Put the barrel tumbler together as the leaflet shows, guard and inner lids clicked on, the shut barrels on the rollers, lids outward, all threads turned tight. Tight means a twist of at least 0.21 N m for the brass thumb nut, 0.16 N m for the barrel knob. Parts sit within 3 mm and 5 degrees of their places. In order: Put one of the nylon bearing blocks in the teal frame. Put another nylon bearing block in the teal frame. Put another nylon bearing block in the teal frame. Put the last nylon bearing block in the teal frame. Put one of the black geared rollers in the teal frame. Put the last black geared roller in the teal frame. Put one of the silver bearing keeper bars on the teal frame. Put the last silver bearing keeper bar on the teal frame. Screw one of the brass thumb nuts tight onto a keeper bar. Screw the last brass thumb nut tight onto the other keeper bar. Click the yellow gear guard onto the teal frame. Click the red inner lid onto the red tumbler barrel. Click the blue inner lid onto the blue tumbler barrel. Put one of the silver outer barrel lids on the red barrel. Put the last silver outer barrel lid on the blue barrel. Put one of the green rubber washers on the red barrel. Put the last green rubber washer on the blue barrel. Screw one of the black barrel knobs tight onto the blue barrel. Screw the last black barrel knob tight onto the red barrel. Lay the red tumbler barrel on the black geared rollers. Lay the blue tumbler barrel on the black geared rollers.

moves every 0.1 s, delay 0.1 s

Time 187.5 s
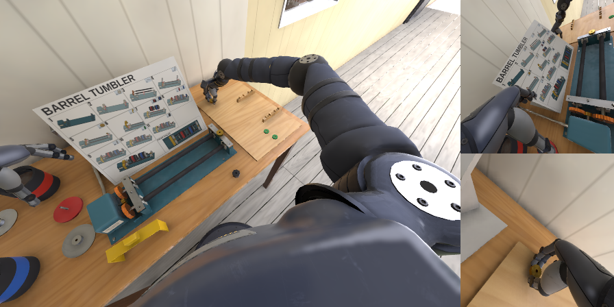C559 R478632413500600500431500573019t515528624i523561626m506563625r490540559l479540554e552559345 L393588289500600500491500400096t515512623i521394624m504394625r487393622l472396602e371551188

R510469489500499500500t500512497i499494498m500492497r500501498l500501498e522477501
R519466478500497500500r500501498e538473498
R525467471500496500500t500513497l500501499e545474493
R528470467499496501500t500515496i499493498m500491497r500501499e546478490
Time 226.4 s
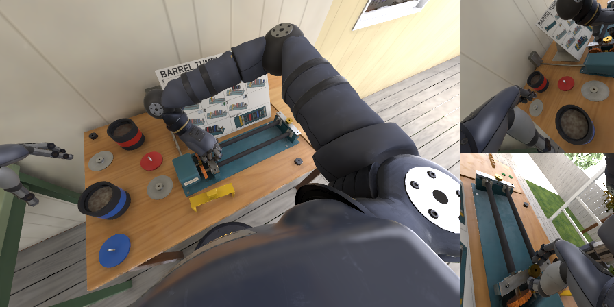C559 R483616323500600500592500461029t515525624i524569625m506568625r490541566l478539559e530543343 L394587289500600500491500400096t515512623i521394624m504394625r487393622l472396602e371551188

Rt500499500i500496500m500495500
R501500500500501500500t500499500i500496500m500495500
R501500500500504500500i500496500m501500500
R500500500500522500500i500496500e511501503
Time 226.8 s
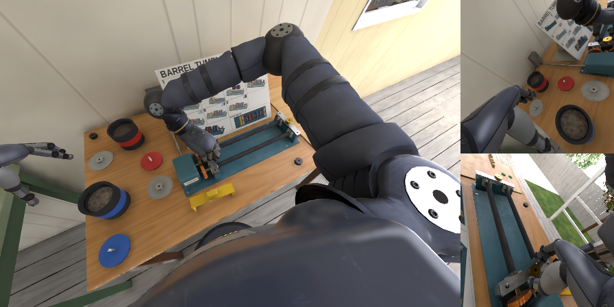C559 R483616322500600500592500460024t515525625i524564625m506564626r490541566l478539559e530543343 L394587289500600500491500400096t515512623i521394624m504394625r487393622l472396602e371551188

R499501500500544500500i500495500
R500501500500555501500t501508498i499497499m499495498r500500499e533503506
R500500500500557501500t501516496i498494498m499491497r500500497l501500498
R499499500500557501500t502521494i498492497m499488496e545500503
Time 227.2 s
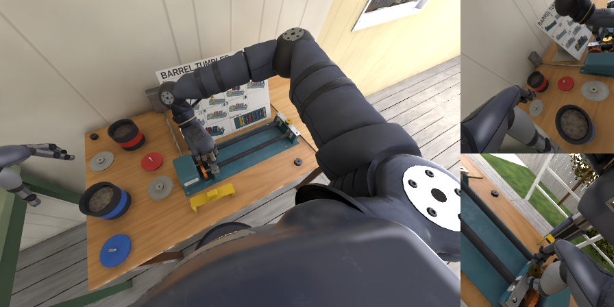C559 R483617322500600501557501418022t515526624i524562626m507564625r490541566l478539559e539544345 L394587289500600500491500400096t515512623i521394624m504394625r487393622l472396602e371551188

R499499500499557501500i498491497r500500497l501501497 Le500497500
R499499500500557501500t501516495m500490496r500500497
R499499500500556501500t501518495m500490496l500500498
R499499501500554501500r500500497l500500498e543489492
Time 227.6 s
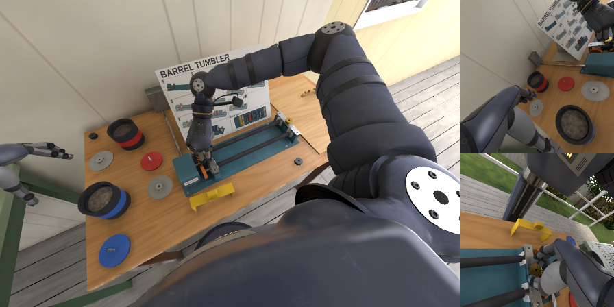C559 R483617322500600501474501403020t515528624i524562625m506563626r490541562l479540556e559543345 L393587289500600500491500400096t515512623i521394624m504394625r487393622l472396602e371551188

R499499501500551501500t501517495l500500498
R499499501500541501500t501518494r500501497l500501498e520476491
R499499501500527501500r500501497l500501498
R499499501500518500500l500501498
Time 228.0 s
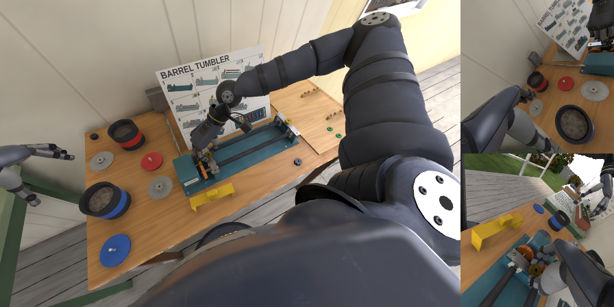C559 R483617322500600500416500446020t515528624i524562625m506563626r490541559l478541553e573537342 L393587289500600500491500400096t515512623i521394624m504394625r487393622l472396602e371551188

R499499501500515500500t500515496i499492497m499491496r500501498l500501498
R499499501501515500500t500517495i499491497m499490496e491473496
R499499501501515500500t500519495i498491497r500501499e482464494
R500499501500515500500r500501499e485470494
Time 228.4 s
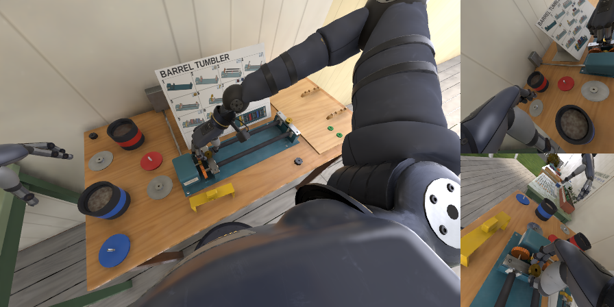C559 R482617322500600500405500469019t515528624i524562625m506563625r490542556l478542551e572527340 L393587289500600500491500400096t515512623i521394624m504394625r487393622l472396602e371551188

R500499501500516500500e497490497
R500500501500518500500
R500499501500521500500t501516495i499493498m500491496
R500499502500523500500t501513496i499495498m500492497
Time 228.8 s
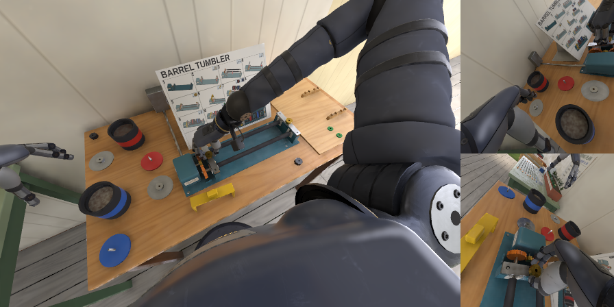C559 R483617322500600500400500493019t514528624i524562625m506563626r490543556l478542551e571524339 L394587289500600500491500400096t515512623i521394624m504394625r487393622l472396602e371551188

R500499502500524500500
R500499501501526500500t501514496i499493498m500491496
R500500501501536500500t500517495i499491497e488520507
R500500502500547500500t500513496i499494498m500492496
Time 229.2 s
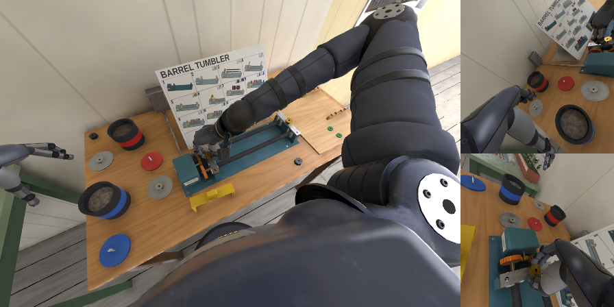C559 R483617322500600500404500529020t515528624i524562625m506563626r490543556l478542551e576537341 L394587289500600500491500400096t515512623i521394624m504394625r487393622l472396602e371551188

R500499502500553500500i498493498e456518512
R501499502500556500500t500516495m500491496e444514510
R501499501500558500500t501518495i498492498m500490496
R501499501500558499500t501520494e439510501
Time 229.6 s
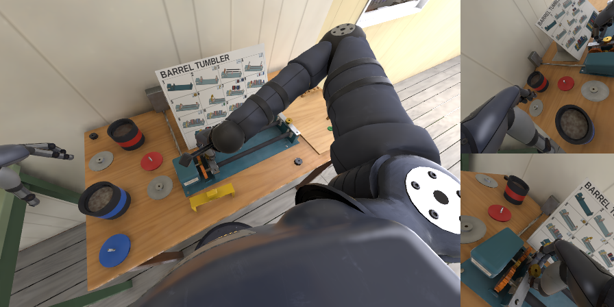C559 R483617323499600499451500587020t515527624i524562625m506563625r490543556l478542551e559545345 L394587289500600500491500400096t515512623i521394624m504394625r487393622l472396602e371551188

R502500501500557498500m499490496e439487495 Le500500501
R502499500501555498500e444468490
R501498500501536499500e466473491
R501499500500514499500
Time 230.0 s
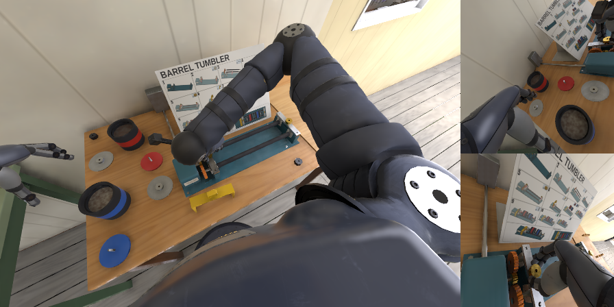C559 R483617323499600500534500594020t514527624i524561625m506563625r490543556l478542551e534541344 L394588289500600500491500400096t515512623i521394624m504394625r487393622l472396602e371551188

Rt502516496i499493498m500490496
Rt502513497i499495498m500492497
Rt502511497i499496498m500493497
Rt500505499i499499499m500498499
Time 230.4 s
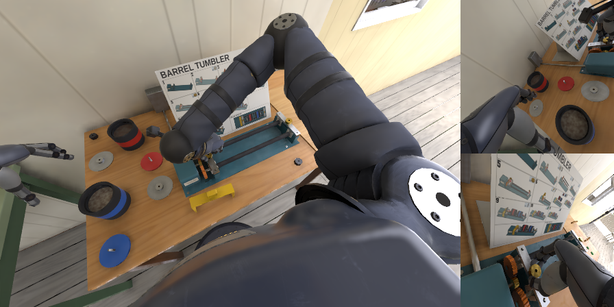C559 R483617323500600500545500589020t514527624i524561625m506562625r490543556l478542551e530539342 L393587289500600500491500400096t515512623i521394624m504394625r487393622l472396602e371551188

R501499500500499500500t499500500i500501500m500501500
Rt499499500i500502501m500502500
R501499500500497500500t500498500i500503501m500503500
R501500500500478500500t500497499i500504500m500504500
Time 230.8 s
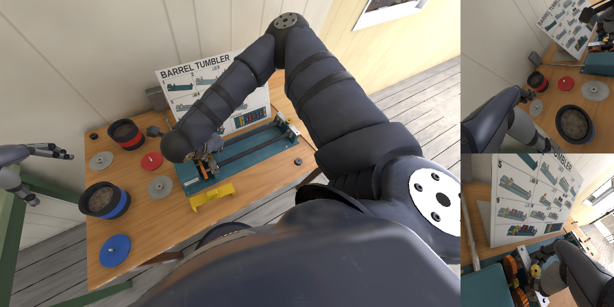C559 R483617323500600500545500590024t514525625i524563625m506564626r490543556l478542551e531539343 L394587289500600500491500400096t515512623i521394624m504394625r487393622l472396602e371551188

R500500500500456500500t501495500i500507500m500507500r500498503l500499501e524482502
R500500500500446500500t501497500m500505500r500498506l501498505
R500500500500443500500t501500501i500504500r500499504l500498504e548482502
R500500500500442500500t501501500r499501505l501498506
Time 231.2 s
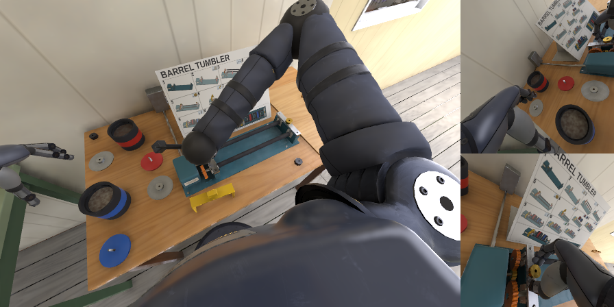C559 R483617323500600500492500600034t514521624i524570626m506571626r490541558l478541553e540533343 L394588289500600500491500400096t515512623i521394624m504394625r487393622l472396602e371551188

R500499499500443500500r500500505e558486495
R500499499500444501500r500499505l501500504e552483490
R500499499499446501500
R500499500499460501500l500500501
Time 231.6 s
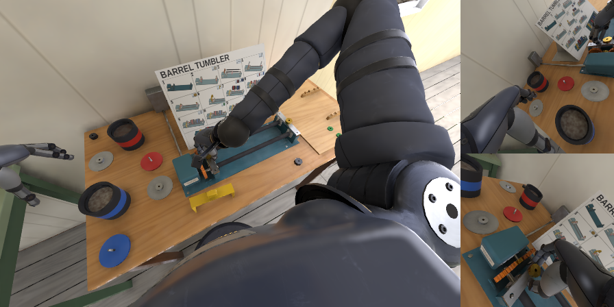C559 R482617323501600501419500558034t515522624i524571626m506571626r490541565l479539559e563526341 L393587289500600500491500400096t515512623i521394624m504394625r487393622l472396602e371551188

R500498501500477501500
R500499501500486501500
R500500501499488500500
R500501501500488500500
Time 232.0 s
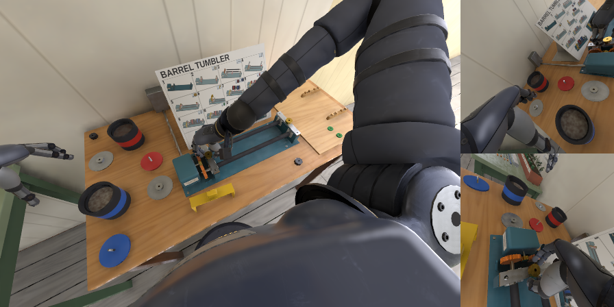C559 R483617322500600501402500518034t515522624i524571626m506571626r490540566l479539560e567519338 L394587289500600500491500400096t515512623i521394624m504394625r487393622l472396602e371551188

R500500500500488500500
R500500500500488500500e493490497
R500500500500489500500e497497499
R501500500500489500500e500501500
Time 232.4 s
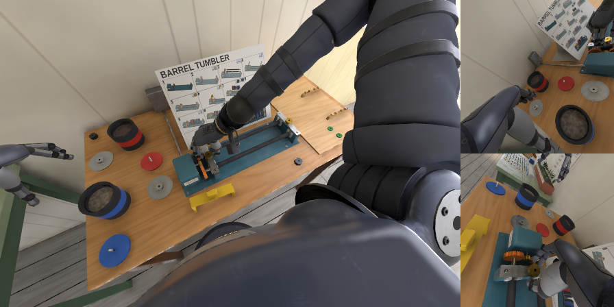C559 R483617323500600501400500500034t515522624i524571626m506571626r490540566l479539560e564514336 L394587289500600500491500400096t515512623i521394624m504394625r487393622l472396602e371551188

R501500500500488500500e501502501
R500500500500489500500e502505502
R499500500500490500500e510515505 L500500500
R499500499500489500500
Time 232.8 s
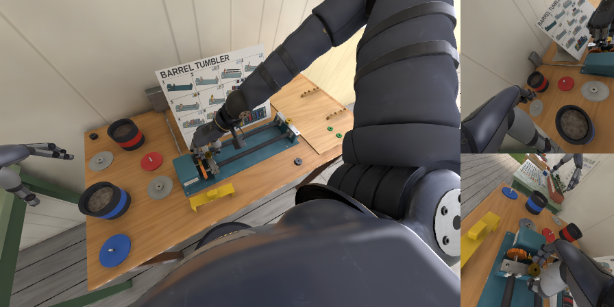C559 R483617323500600501401500483034t515522624i524571626m506571626r490540566l479539560e564515337 L394587289500600500491500400096t515512623i521394624m504394625r487393622l472396602e371551188

R500500499500489500500
R501500500500490500500
R501500500500490500500e514526504
R500500500500490500500
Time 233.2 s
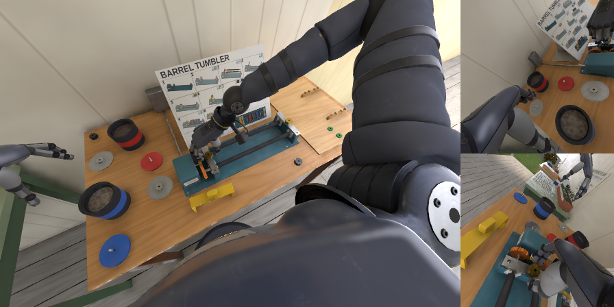C559 R482617323500600501405500468034t515522624i524571626m506571626r490540566l479539560e571526339 L393587289500600500491500400096t515512623i521394624m504394625r487393622l472396602e371551188

R500500500500490500500e507521503
R500500500500490500500
R500500500500490500500e503518503
R500500500500486500500e502522503 Le500500500
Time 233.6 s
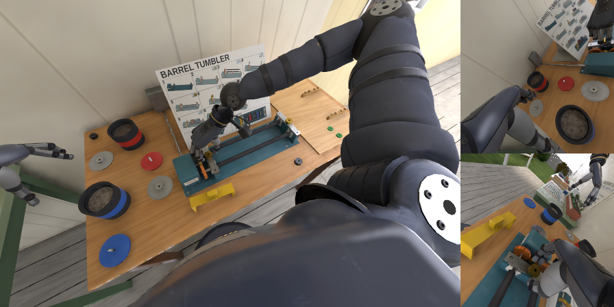C559 R482617323500600501411500454034t515522624i524571626m506571626r490540566l479539560e574535341 L394587289500600500491500400096t515512623i521394624m504394625r487393622l472396602e371551188

R501500500500472500500
R501500500500458499500
R500500500500449500500
R499500499500445500500e456509508
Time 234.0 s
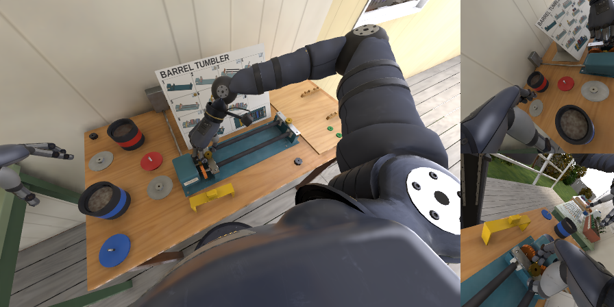C559 R483617323500600501437501422034t515522624i524571626m506571626r490540566l479539560e570545343 L393587289500600500491500400096t515512623i521394624m504394625r487393622l472396602e371551188

R499500499500443499500
R500500500500442499500e447502503
R500500500501443499500 Le500497500
R500500500501443500500e453490496
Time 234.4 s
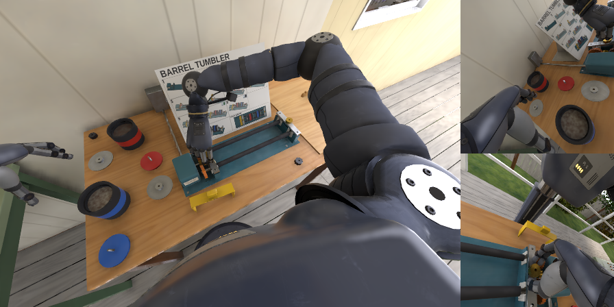C559 R483617322499600500517500401034t515522624i524571626m506571626r490540566l479539560e551549346 L394587289500600500491500400096t515512623i521394624m504394625r487393622l472396602e371551188

R501501500501443499500e458488494
R500499501501444499500e464488493 Le500501500
R500500501501462499500
R500500501501485499500
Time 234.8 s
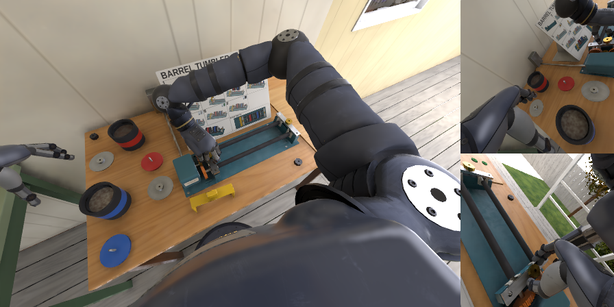C559 R483617322499600499586500448034t515522624i524571626m506571626r490540566l479539560e533545344 L394588289500600500491500400096t515512623i521394624m504394625r487393622l472396602e371551188

R501500501501497500500
hold
Rt500502500i500497500m500497500
Rt500505500i500494500m500494500
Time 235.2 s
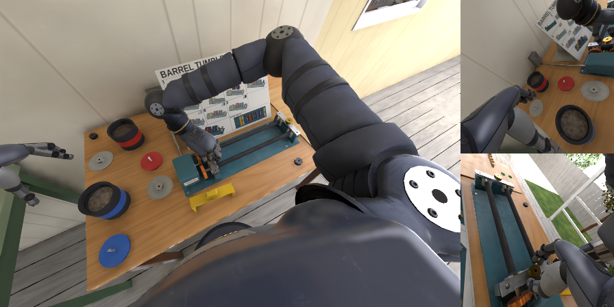C559 R483616322500600500592500460034t515522624i524571626m506571626r490540566l479539560e530544343 L393587289500600500491500400096t515512623i521394624m504394625r487393622l472396602e371551188

R499500499i500494500
Rt500504500i500494500m500494500
R501500500500501500500t500504500i500494500m500494500
R501500500t500499500i500494500m500494500
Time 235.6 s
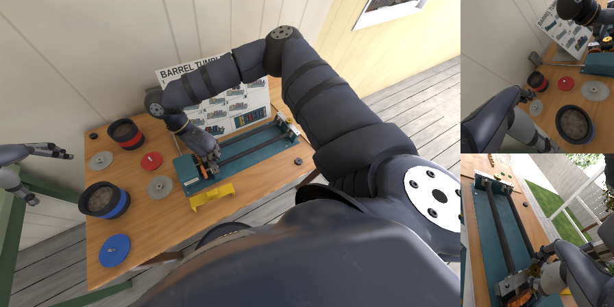C559 R483616322500600500592500460024t515526624i524565626m506565626r490540566l479539560e530544343 L394587289500600500491500400096t515512623i521394624m504394625r487393622l472396602e371551188

R500500500500502500500t500506499i499497499m500497499
R500501500500520500500t501515496i499495498m500495497r500500497l500500498
R499501500500543501500t502522493i498492496m499492495l501500497e522503505
R500500500500554501500r500500497
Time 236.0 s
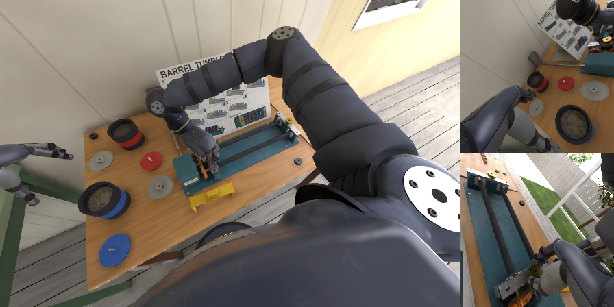C559 R483617323500600500586500449021t515527624i524563626m506563626r490540565l479539559e532545344 L394587289500600500491500400096t515512623i521394624m504394625r487393622l472396602e371551188

R500500499500556500500t502520494i498489497m499490496r500500497l501501497e540503505
R500500499499557500500r500500497 Le500499499
R500499499500557501500r500500497l500500498
R500500499500557501500r500500497l500500498 L500500499
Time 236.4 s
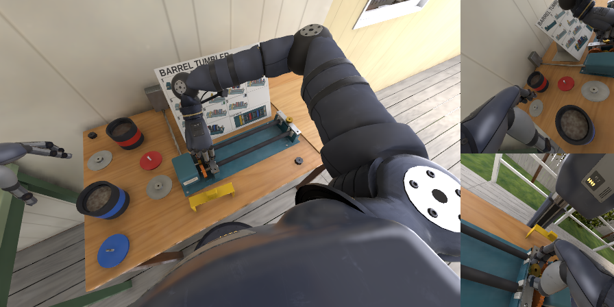C559 R483616322500600501519500402019t515528624i524563626m506563625r490540561l479540555e548545345 L394586289500600500491500400096t515512623i521394624m504394625r487393622l472396602e371551188

R500500500500557501500e549496494
R499500500500554501500r500501498l500501498
R499500500500550501500e532482491
R500500501499543501500
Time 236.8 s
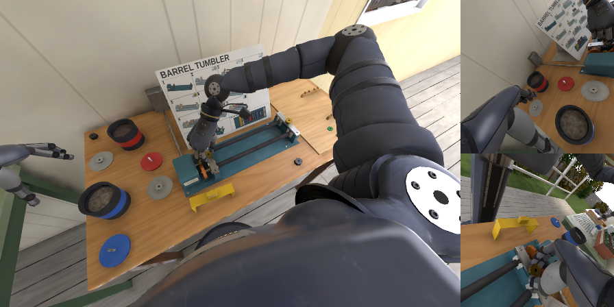C559 R482617322500600501439501421019t515528624i524562626m505562625r490540558l479540553e569544343 L394587289500600500491500400096t515512623i521394624m504394625r487393622l472396602e371551188

R500500501499532501500r499501499l500501499
R500500501500524500500e501476495
R500500501501521500500 L500500501
R500500500500521500500t502520494i498489496r500501499l500501499e494476496
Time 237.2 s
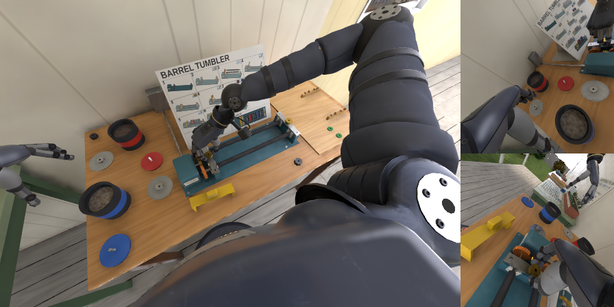C559 R483617322500600500407500462019t515528624i524562626m505562625r490541557l478541552e575534341 L394588289500600500491500400096t515512623i521394624m504394625r487393622l472396602e371551188

R500500500500521500500e499489498
R500500500500522500500
R500500500499525500500
R500500501500526500500
